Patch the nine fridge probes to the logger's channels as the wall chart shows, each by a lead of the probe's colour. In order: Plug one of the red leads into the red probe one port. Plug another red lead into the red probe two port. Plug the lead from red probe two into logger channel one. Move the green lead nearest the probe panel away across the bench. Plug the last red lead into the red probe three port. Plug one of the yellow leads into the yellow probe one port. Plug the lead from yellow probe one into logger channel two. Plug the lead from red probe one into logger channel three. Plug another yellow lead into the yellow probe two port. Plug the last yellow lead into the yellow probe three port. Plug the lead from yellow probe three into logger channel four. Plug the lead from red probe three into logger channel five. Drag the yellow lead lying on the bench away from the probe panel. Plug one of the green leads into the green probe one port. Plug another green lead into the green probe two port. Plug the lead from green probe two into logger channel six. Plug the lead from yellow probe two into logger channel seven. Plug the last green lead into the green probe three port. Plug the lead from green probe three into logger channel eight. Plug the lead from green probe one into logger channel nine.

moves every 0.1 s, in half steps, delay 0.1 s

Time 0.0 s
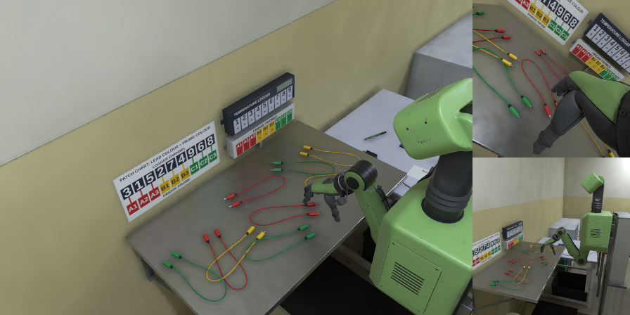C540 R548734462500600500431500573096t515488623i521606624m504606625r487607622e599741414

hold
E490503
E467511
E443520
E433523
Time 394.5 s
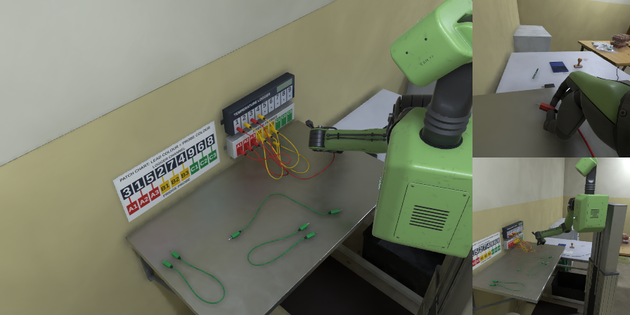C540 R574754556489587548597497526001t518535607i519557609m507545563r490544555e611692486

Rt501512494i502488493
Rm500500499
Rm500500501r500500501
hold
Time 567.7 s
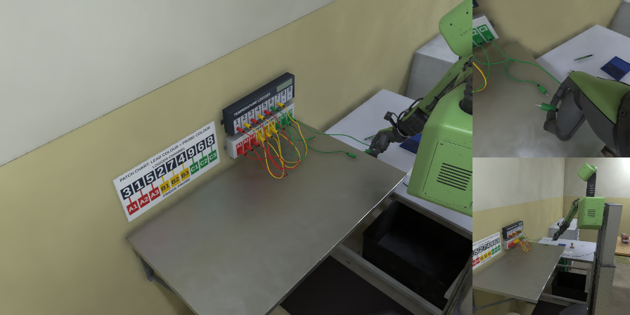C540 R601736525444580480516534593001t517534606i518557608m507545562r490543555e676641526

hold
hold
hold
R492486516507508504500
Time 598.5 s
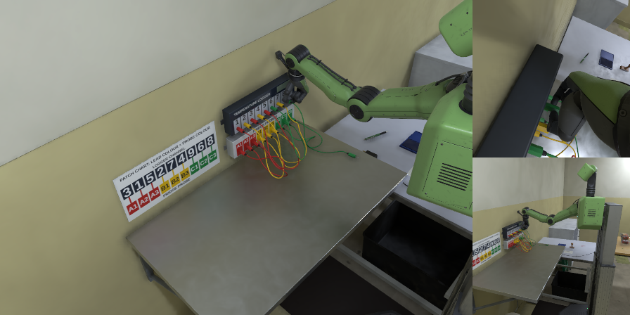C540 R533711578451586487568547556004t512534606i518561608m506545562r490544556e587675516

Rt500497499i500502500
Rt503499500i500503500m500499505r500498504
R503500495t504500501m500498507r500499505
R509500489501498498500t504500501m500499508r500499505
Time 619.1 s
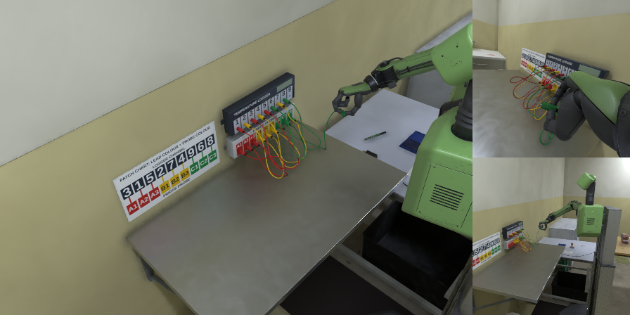C540 R576711554454583469411460524001t518534606i518557608m507545563r490543556e673650528

R457500530500556522500t503521488i505481486
R461496528497556519500t503523486i505479485
R463490524494556520500
R468488520492556521500
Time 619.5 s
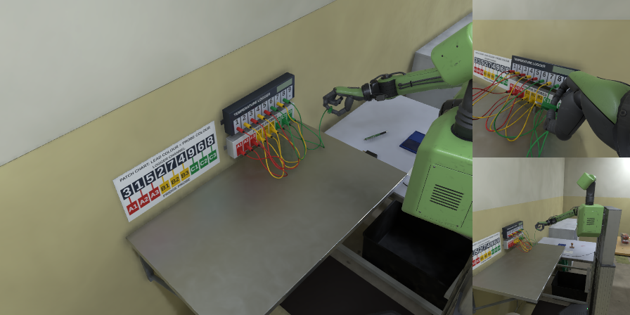C540 R567711561434575491434449556001t518535606i519557607m507545563r490543556e678668523

R473486516488556519500
R479484510484554518500
R482484505481552519500
R487484501478552517500
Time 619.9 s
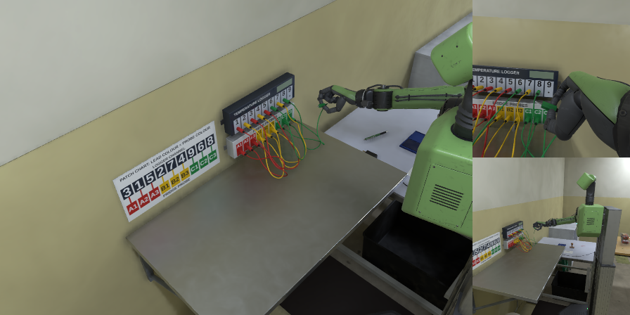C540 R562707565425565512469450580001t518535606i519557607m507545563r490543556e675688516

R492486495474550514500
R493488489471548512500
R495492485467546510500
R496494483464544508500
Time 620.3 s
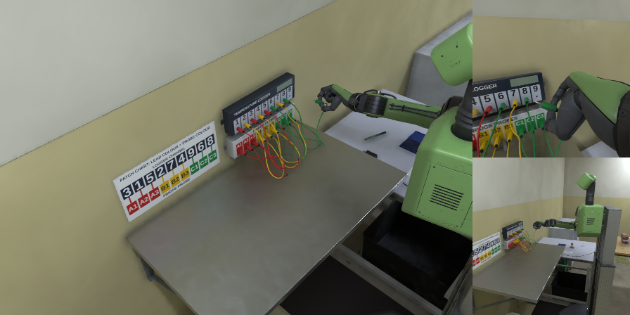C540 R560704564426561526505466594001t518535606i519557607m507545563r490543556e662707510

R497500482459542505500
R496504483457540501500
R493510493456538495500
R489514510454536490500
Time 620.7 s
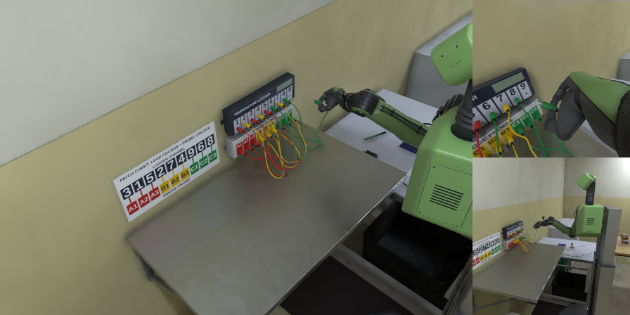C540 R559705560432567529534494594001t518535606i519557607m507545563r490543556e640717506

R486518534454532483500
R481520552455528478500
R472518556453524480500
R463516550456518484500
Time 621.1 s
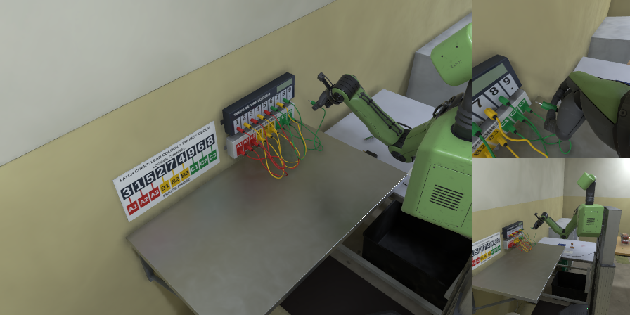C540 R556709567446583517555519582001t518535606i519557607m507545563r490543556e615711511

R465512540465512487500
R471508531475508494500
R481504523483506496500
R485500516488504497500
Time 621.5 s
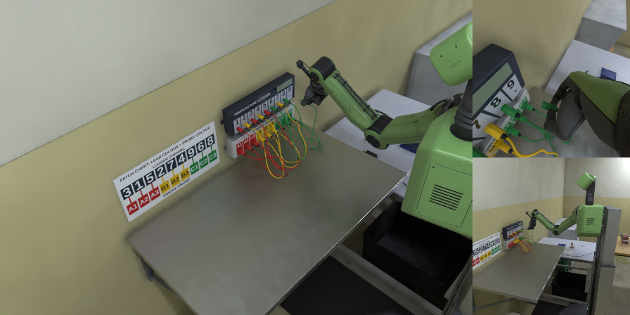C540 R549712574453588501563533570001t518535606i519557607m507545563r490543556e601701516

R492500509t504520488i505480485m500500499
Rt503516491i504483489m500501498r500501499
Rt502512494i503487492r500501498
Rt501509496i502489494r500500499
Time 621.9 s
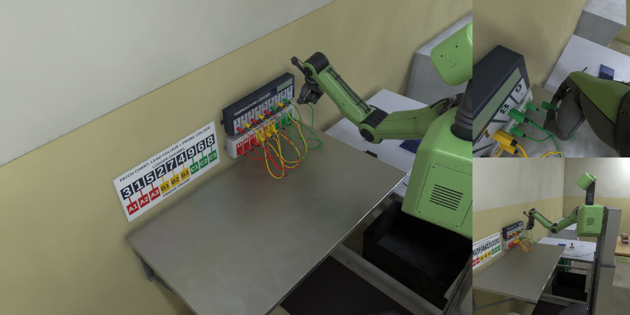C540 R547712576454589497564535568001t518535606i519557607m507545562r490544555e599699516

Rt501510496
R500498500500500500500m500500501r500500501
R497498501498502499500
R494498506496504500500
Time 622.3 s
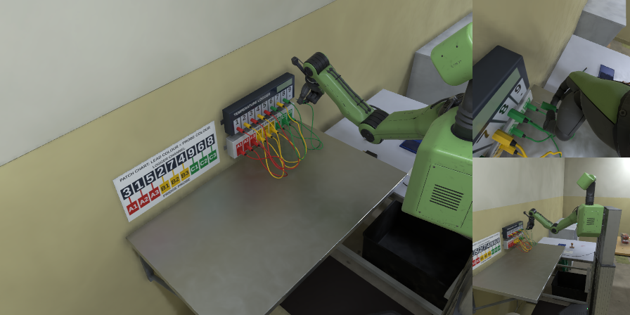C540 R547712576454589497564535568002t518534606i518557608m507546562r490544555e599699517

R492498509494506501500
R490498508493506500500
R491498506493506500500
R491498506493506500500
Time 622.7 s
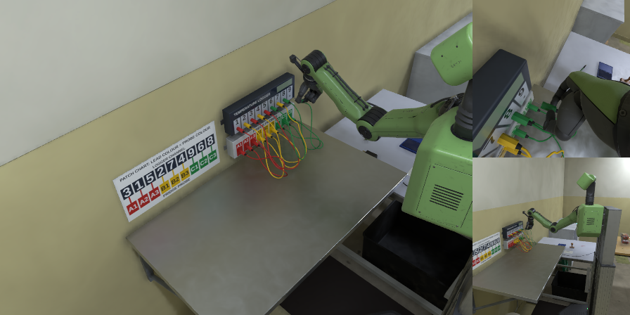C540 R545712577454589495567538564002t518534606i519557608m507546562r490544555e596695518

R491498506493506500500
R491496506493504500500
R495496504496504500500
hold
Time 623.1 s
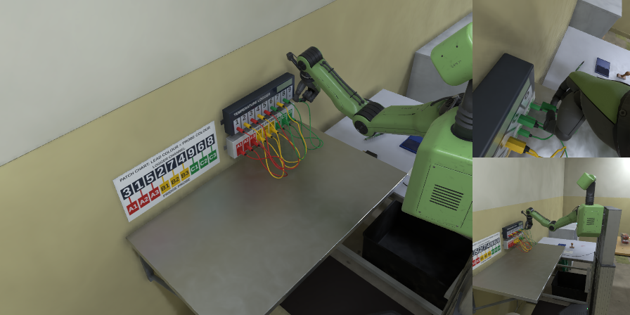C540 R544711579454588492569541559002t518534606i519557608m507546562r490544555e594692519

R500500500
hold
hold
R498500503500502500500
R494500506497502501500
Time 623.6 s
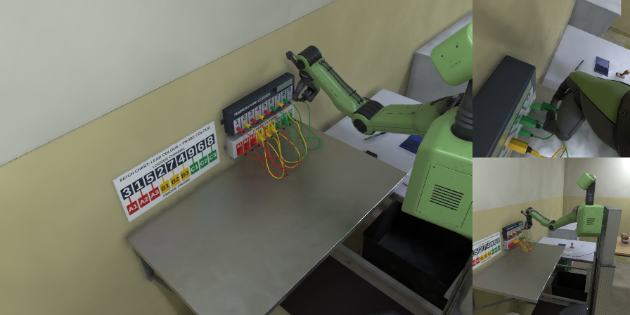C540 R544711579454588492570542558002t518534606i519557608m507546562r490544555e593691519

R494500506496502500500
R494500506496502500500
R496500507
R496500507499502502500
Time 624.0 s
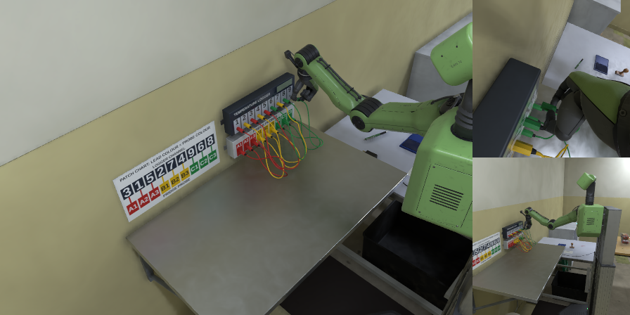C540 R542711580454588491571543556002t518534606i519557608m507546562r490544555e592688520

R497500505
R495500504
R495500504
hold
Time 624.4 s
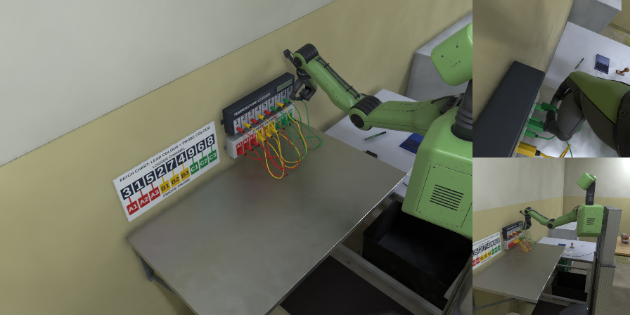C540 R541711581453588491571544556002t517534606i519557608m507546562r490544555e591687520

R498500503
Rt503514493i503487492
Rt503516491i503485490
Rt504518490i504484489
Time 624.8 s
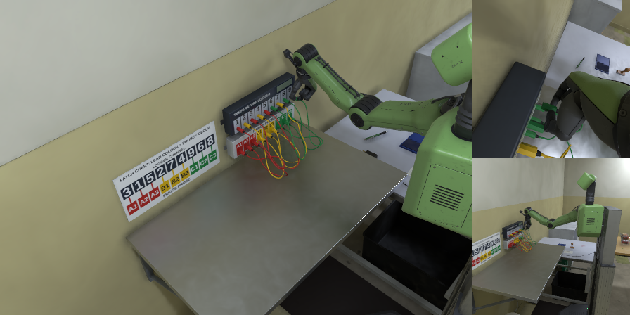C540 R541711582453588491571544556002t517534606i519557607m507546562r490544555e591687520

R499500502500500500500t504521487i504481486
R492498505499500502500t504523486i505479485
R487496509m500499500
R485496512499500502500
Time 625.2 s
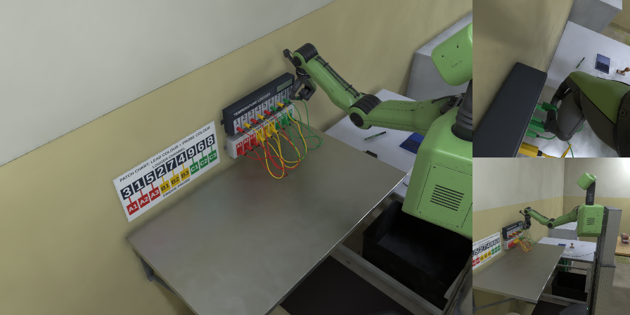C540 R540711582452587490570545555001t517535606i519557607m507546562r490544555e590686520

R486498510499500502500
R485498512499500502500
R484498514
R483498513501498503500
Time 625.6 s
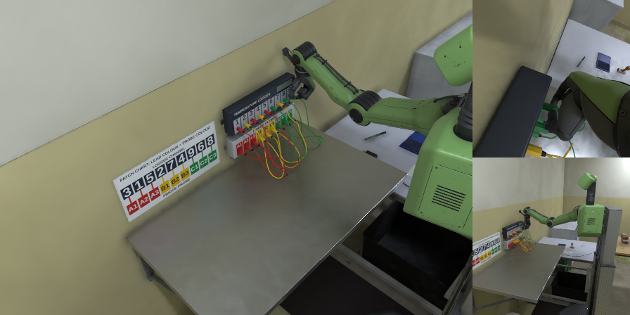C540 R540711583451587489570546554000t514536605i518557608m507545562r490544555e589683521

R483498513
hold
hold
R486500510
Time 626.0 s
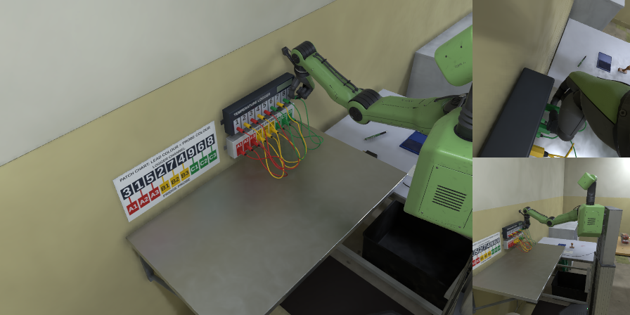C540 R539711584451586489570547554000t513536605i518558608m507545562r490544555e588682521

hold
hold
R490498505500498500500
hold
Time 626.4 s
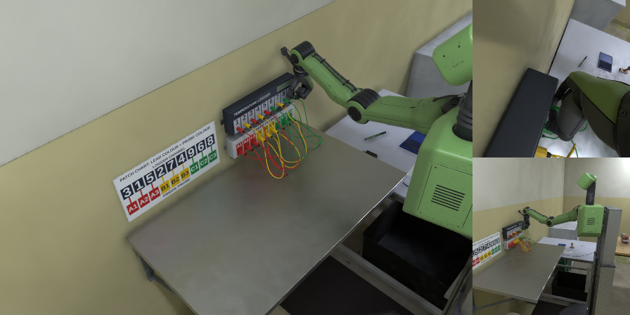C540 R538711584451586489570547554000t514536605i518558608m507545562r490544555e588681521

hold
R493498503
R496500500
R499500497501498498500
R500500496t506519488i505480486
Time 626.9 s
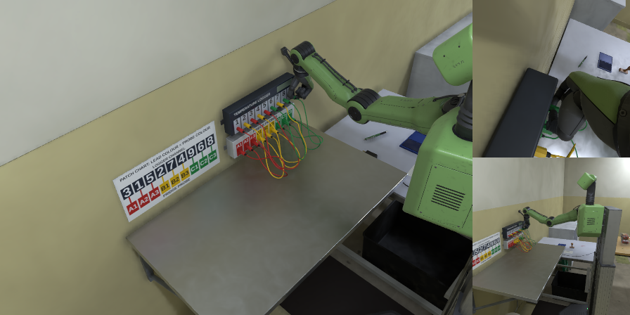C540 R538711584451586489570547554000t514536605i518557608m507545562r490544555e588682521

Rt502509495i502490494
Rt499500500i500500501
R501500498t499498500i500501500
Rt500497501i500502500
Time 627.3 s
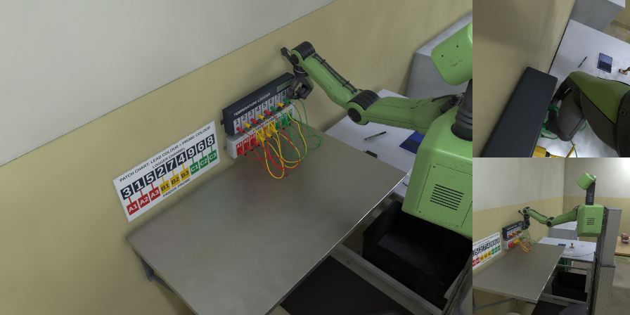C540 R538711584451587489570546555002t514535606i518559609m507545562r490544555e588683521

Rt500496501i500503499
Rt501495500i499505499m500499504r500498503
Rt502497500m500499506r500497506
Rt503499500m500500507r500497506
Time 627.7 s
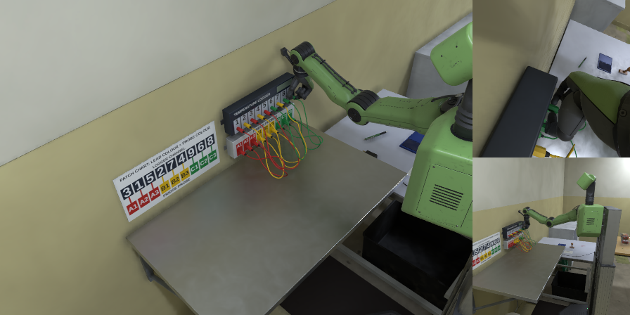C540 R539711584452587489570546555009t514530606i518564608m507544564r490542557e589683521

Ri500500499m500500506r500499506
Ri500499500m500500506r500500505
hold
hold
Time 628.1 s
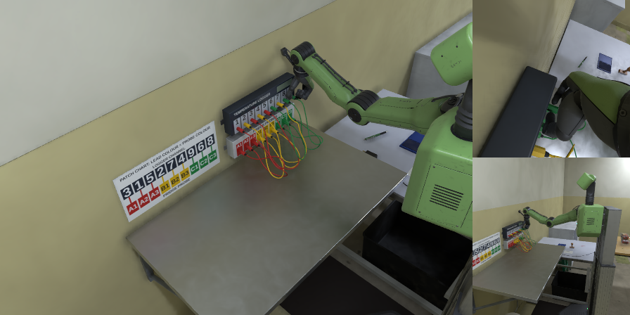C540 R539711584452587489570546555009t517530606i518564608m507544573r490541565e589683521

R508486498503500499500
R518474497
R524472499509502501500
R525478497515500502500
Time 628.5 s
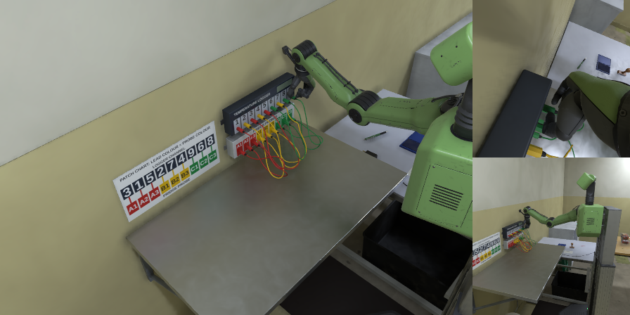C540 R541708584452587491570545555009t517530606i518564608m507544574r490541566e591685521

R530482490523498505500
R532480483528494504500
R529472469534482503500
R521462459534468498500
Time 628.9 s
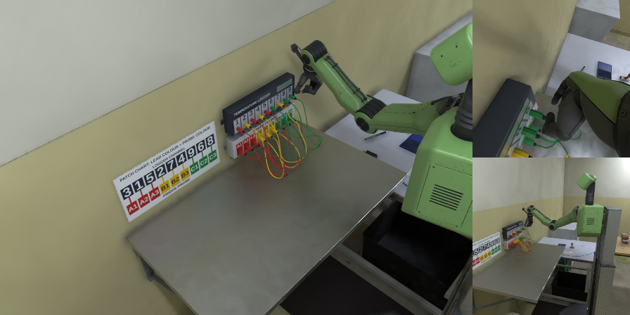C540 R547703582449586505567536565009t517530606i518564608m507544574r490541566e600696519

R510458459530458493500
R500456462526454488500
R494458468524454484500
R495460471523454482500
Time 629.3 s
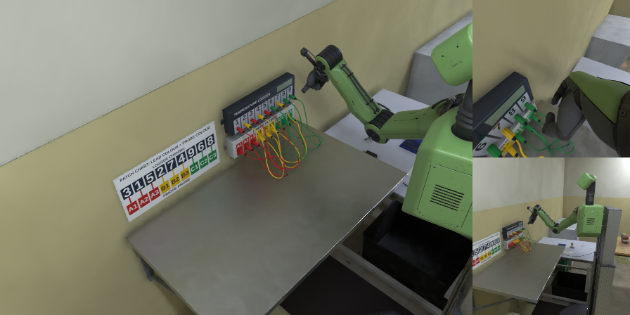C540 R550695574452587509545515588009t517530606i518564608m507544574r490541566e605701518

R494462472523454479500
R492462471524454477500
R489462472522454476500
R489464472522456476500
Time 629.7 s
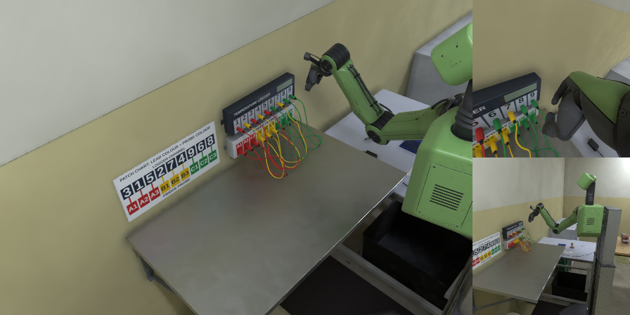C540 R549687568463592511514494599009t517530606i518564608m507544574r490541566e605701517

R488466474525456476500
R488468474525456476500
R486468474525458476500
R484466473525458476500
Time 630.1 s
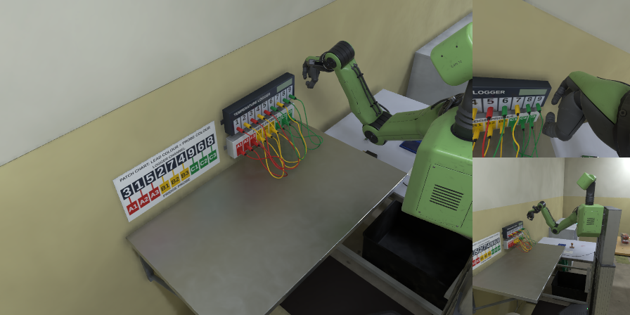C540 R548680563476595518480477595009t517530606i518564608m507544574r490541566e601701516

R481466474526458474500
R483466475526460474500
R483470478525462476500
R485470479526466478500
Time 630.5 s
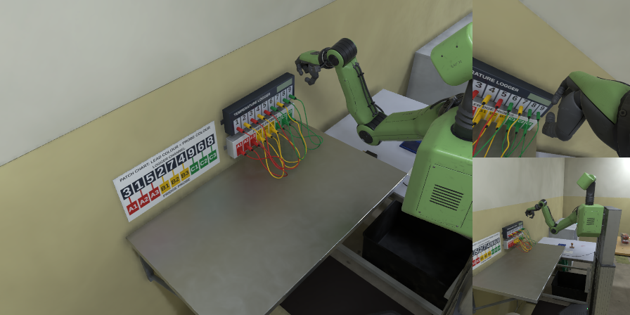C540 R545673558487594530449467579009t517530606i518564608m507544574r490541566e596699515

R489476484521474482500
R492484490515482488500
R496492495
R497496498501496498500
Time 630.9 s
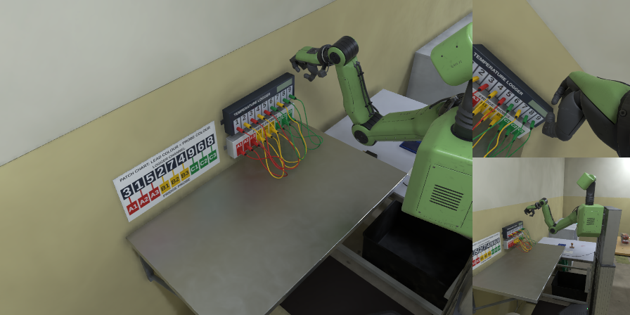C540 R543668556491591541432464564009t517530606i518564608m507544574r490541566e593698513

hold
R500500500500500500500
hold
hold
